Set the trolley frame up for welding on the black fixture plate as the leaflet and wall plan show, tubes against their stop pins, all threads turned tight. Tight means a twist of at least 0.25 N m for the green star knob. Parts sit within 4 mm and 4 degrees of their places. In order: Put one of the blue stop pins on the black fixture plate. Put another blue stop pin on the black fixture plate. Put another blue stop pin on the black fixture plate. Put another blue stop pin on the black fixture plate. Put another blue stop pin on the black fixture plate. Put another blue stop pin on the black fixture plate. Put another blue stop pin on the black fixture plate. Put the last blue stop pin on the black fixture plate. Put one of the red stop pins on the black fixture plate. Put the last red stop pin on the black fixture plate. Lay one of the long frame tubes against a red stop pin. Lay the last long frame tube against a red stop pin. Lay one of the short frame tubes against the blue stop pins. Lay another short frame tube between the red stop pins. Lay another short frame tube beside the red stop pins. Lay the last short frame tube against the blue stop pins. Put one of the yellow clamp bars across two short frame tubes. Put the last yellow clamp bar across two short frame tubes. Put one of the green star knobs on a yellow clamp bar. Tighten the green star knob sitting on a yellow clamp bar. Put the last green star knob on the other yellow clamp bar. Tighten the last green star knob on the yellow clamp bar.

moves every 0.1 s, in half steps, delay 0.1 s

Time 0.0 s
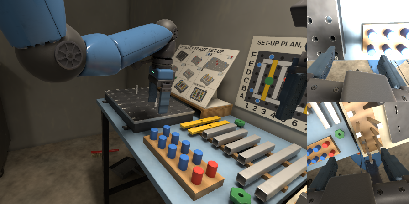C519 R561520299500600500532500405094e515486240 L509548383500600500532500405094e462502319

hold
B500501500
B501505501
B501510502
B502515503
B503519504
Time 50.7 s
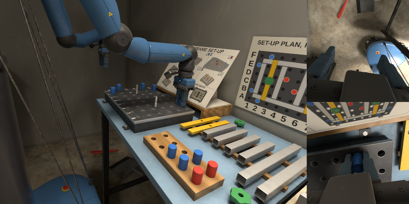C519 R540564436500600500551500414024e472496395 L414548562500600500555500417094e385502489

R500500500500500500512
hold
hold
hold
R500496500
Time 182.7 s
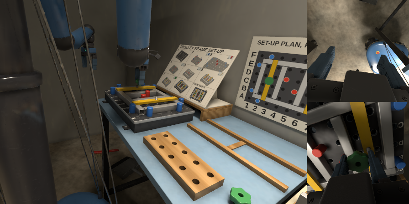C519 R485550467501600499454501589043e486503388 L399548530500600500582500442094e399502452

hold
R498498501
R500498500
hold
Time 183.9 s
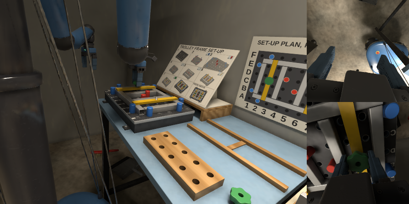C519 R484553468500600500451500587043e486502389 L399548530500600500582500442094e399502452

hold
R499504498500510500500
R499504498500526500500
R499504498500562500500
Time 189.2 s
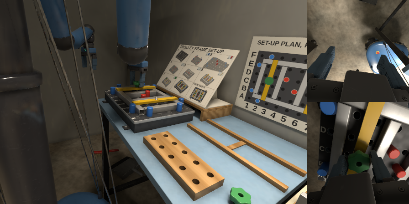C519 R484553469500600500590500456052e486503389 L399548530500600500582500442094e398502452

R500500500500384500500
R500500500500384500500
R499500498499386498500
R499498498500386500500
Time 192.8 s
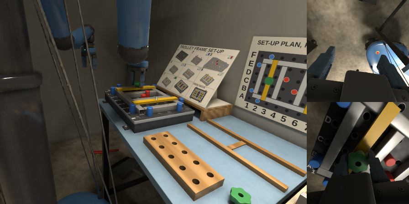C519 R484554469500600500588500452043e486502389 L399548530500600500582500442094e398502452

R498500501502616499500
R498500501502616499500
R498500501500616500500
R497500500500616500500
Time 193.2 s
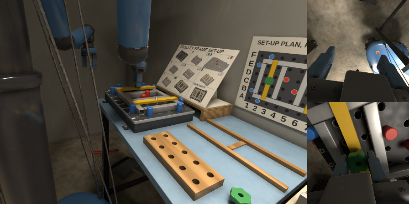C519 R484554469500600500518500402043e486502389 L399548530500600500582500442094e398502452

R499500498500614500500
R499498498500614500500
R499498498500616500500
R497498500500616500500
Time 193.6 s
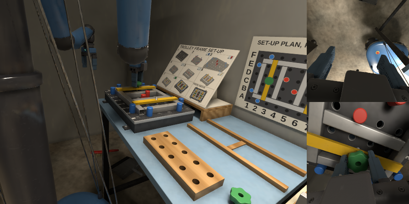C519 R484554469500600500444500417043e486502389 L399548530500600500582500442094e398502452

R497498500502608499500
R497498500502566499500
R499498498500522500500
hold
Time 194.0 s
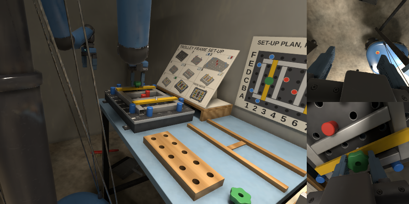C519 R484554469500600500403500476043e486502389 L399548530500600500582500442094e399502452

hold
R497498500500490500510
R497498500500474500509
R497498500500436500500
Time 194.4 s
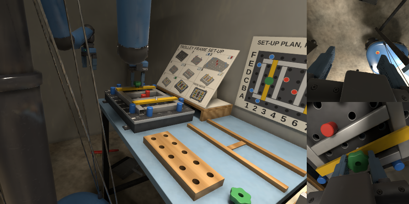C519 R484554469500600500404500472043e486502389 L399548530500600500582500442094e399502452

R499498498500400500500
R499498498500386500500
R500500500500384500500
R500500500500386500500
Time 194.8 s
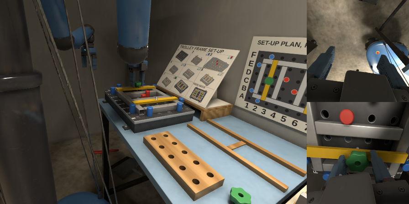C519 R484554469500600500439500421052e486502389 L399548530500600500582500442094e398502452

R502500499500386500500
R502500499500384500500
R500500500500384500500
R500500500499384498500
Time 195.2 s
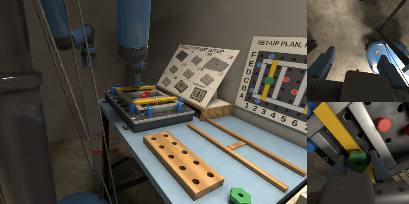C519 R484554469500600500523500403052e486503389 L399548530500600500582500442094e398502452

R500500500499384498500
R500498500498386501500
R500498500498386501500
R500500500500384500500
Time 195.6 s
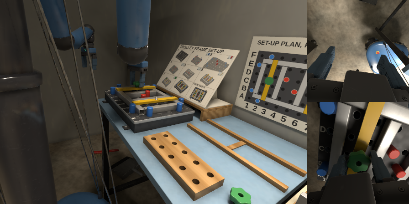C519 R484554469500600500594500466052e486502389 L399548530500600500582500442094e398502452

R499500498500384500500
R499498498500386500500
R500498500500386500500
R500500500500384500500
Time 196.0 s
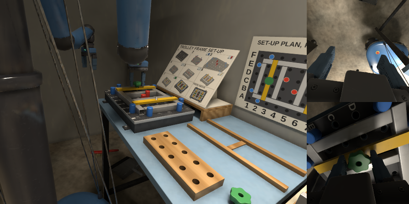C519 R484554469500600500591500542052e486502389 L399548530500600500582500442094e399502452

R500500500500384500500
R500500500499386498500
R500500500499384498500
R500498500500384500500
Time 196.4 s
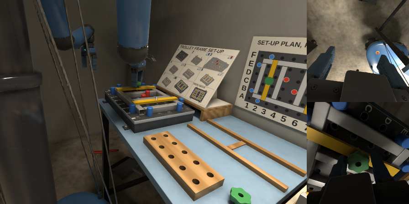C519 R484554469500600500525500597052e486502389 L399548530500600500582500442094e398502452

R500498500500386500500
R499500498500384500500
R499500498500384500500
R500500500500384500500
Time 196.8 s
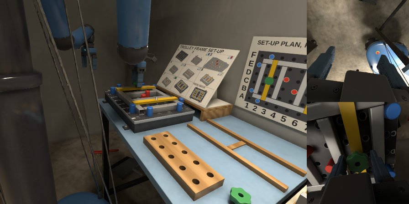C519 R484554469501600500440501580052e486502389 L399548530500600500582500442094e398502452

R502500499500392500500
R502500499500434500500
hold
R500498500500498500500
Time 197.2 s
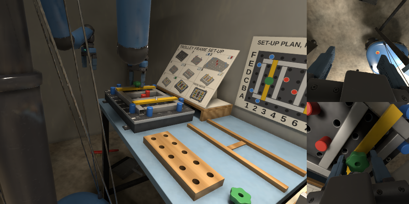C519 R484554469501600500402500519052e486503389 L399548530500600500582500442094e398502452

hold
R500500500500502500481
R500500500500510500500
R500500500500524500500
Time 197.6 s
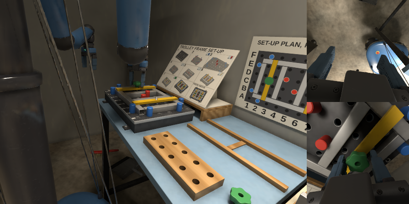C519 R484554469501600500402500522052e486502389 L399548530500600500582500442094e398502452

R500500500500562500500
R499500498500598500500
R497498500500612500500
R497498500501614502500
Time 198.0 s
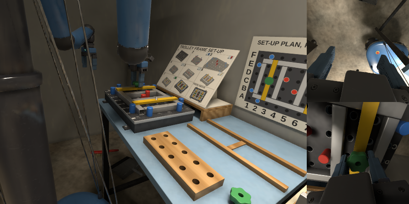C519 R484554469501600499435501576042e486502389 L399548530500600500582500442094e399502452

R497498500503616500500
R497498500500616500500
R497498500500616500500
R497498500502616499500
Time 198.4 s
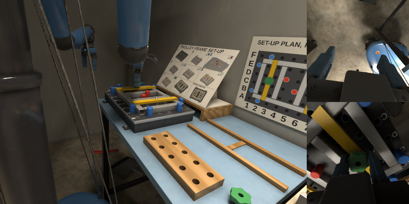C519 R484554469500600499507501600042e486502389 L399548530500600500582500442094e399502452

R499498498502614499500
R499498498502614499500
R499498498502616499500
R497498500502616499500
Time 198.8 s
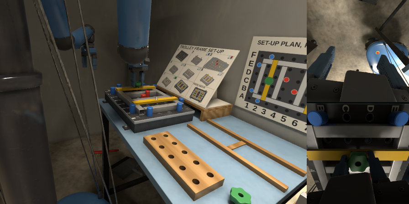C519 R484554469500600499582500558042e486502389 L399548530500600500582500442094e399502452

R497498500502616499500
R497498500502614499500
R497498500502614499500
R497498500502616499500
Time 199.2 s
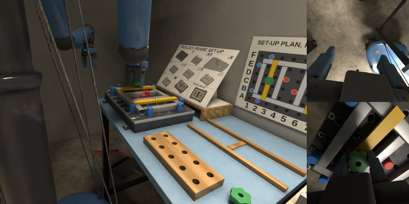C519 R484554469500600500596500473042e486502389 L399548530500600500582500442094e399502452

R499498498500616497500
R499498498500616497500
R497498500500616500500
R497498500500616500500
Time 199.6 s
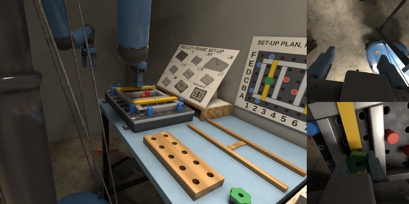C519 R484554469500600500539500408042e486502389 L399548530500600500582500442094e398502452

R497498500500616500500
R497498500500614500500
R497498500500614500500
R497498500500616500500
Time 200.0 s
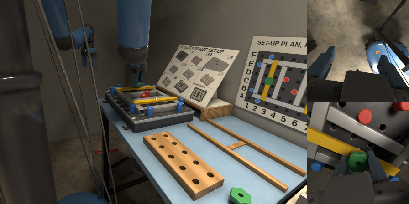C519 R484554469500600500454500411042e486502389 L399548530500600500582500442094e398502452

R497498500500616500500
R497498500500608500500
R497498500502566499500
R497498500502522499500
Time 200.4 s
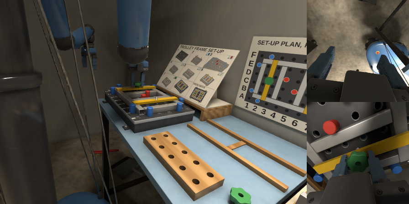C519 R484554469500600500403500475042e486502389 L399548530500600500582500442094e398502452

hold
hold
R497498500500490500510
R497498500500474500500
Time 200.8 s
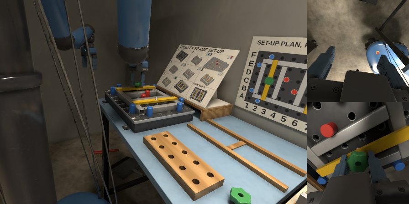C519 R484554469500600500403500476042e486502389 L399548530500600500582500442094e399502452

R497498500500436500500
R498498501500400500500
R500500500500386500500
R502500499500386500500
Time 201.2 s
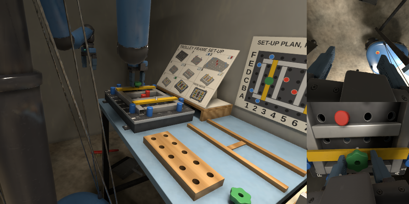C519 R484554469500600500431500428052e486502389 L399548530500600500582500442094e398502452

R502500499500386500500
R500500500500384500500
R500500500500384500500
R500498500500384500500
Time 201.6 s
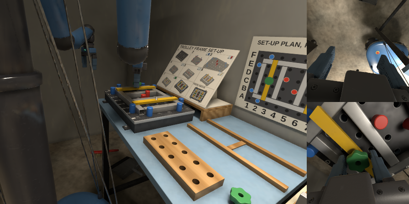C519 R484554469500600500512500401052e486502389 L399548530500600500582500442094e398502452

R500498500500384500500
R499500498499386498500
R499500498499386498500
R502500499500384500500
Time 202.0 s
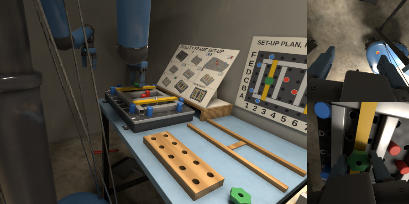C519 R484554469501600500585499447052e486502389 L399548530500600500582500442094e398502452

R502500499500384500500
R500500500499384498500
R498498501499386498500
R500498500498384501500
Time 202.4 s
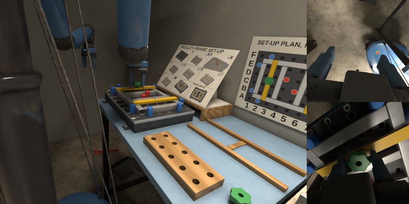C519 R484554469501600500595499532052e486503389 L399548530500600500582500442094e398502452

R500500500498384501500
R500500500500386500500
R500498500500386500500
R499498498500384500500
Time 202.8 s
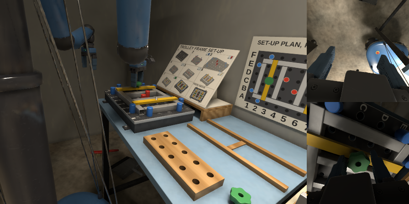C519 R484554469500600500524500597052e486502389 L399548530500600500582500442094e398502452

R499500498500384500500
R500500500500384500500
R500500500500384500500
R500500500500386500500
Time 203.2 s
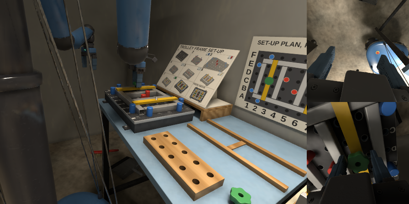C519 R484554469500600500449500586052e486502389 L399548530500600500582500442094e398502452

R500500500500386500500
R500498500500392500500
R500498500500434500500
R500500500500478500500
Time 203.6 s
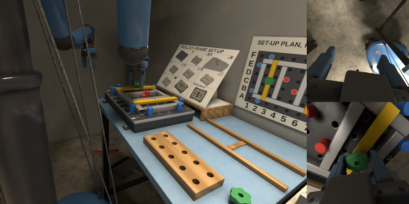C519 R484554469500600500402500520052e486502389 L399548530500600500582500442094e398502452

hold
hold
R502498499500510500481
R502498499500526500500
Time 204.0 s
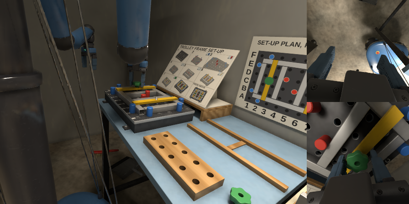C519 R484554469500600500402500519052e486502389 L399548530500600500582500442094e398502452

R499500498500562500500
R499500498502598499500
R497500500502612499500
R497500500500616500500
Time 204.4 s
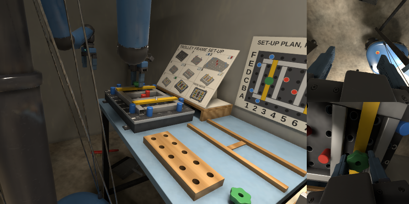C519 R484554469501600500427501568043e486502389 L399548530500600500582500442094e399502452

R497500500501616502500
R497500500501614502500
R499500498501616502500
R499500498503616500500
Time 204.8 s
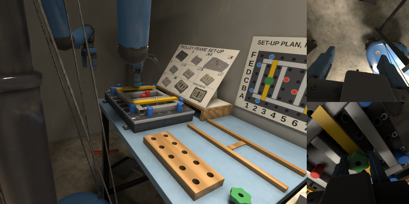C519 R484554469500600499518501598043e486502389 L399548530500600500582500442094e399502452

R499500498502616499500
R499500498502616499500
R499500498502614499500
R499500498502616499500
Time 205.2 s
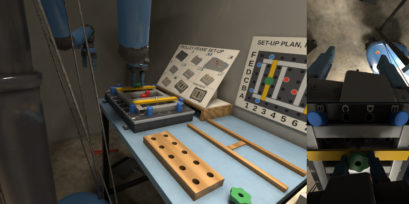C519 R484554469500600499588500548043e486502390 L399548530500600500582500442094e398502452

R499500498502616499500
R499500498502614499500
R499500498502616499500
R499500498502616499500
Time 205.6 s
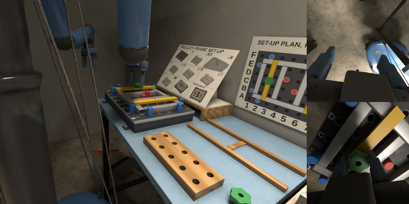C519 R484554469500600500596500473043e486502389 L399548530500600500582500442094e398502452

R499500498500616500500
R499500498500616500500
R499500498500614500500
R499500498500614500500
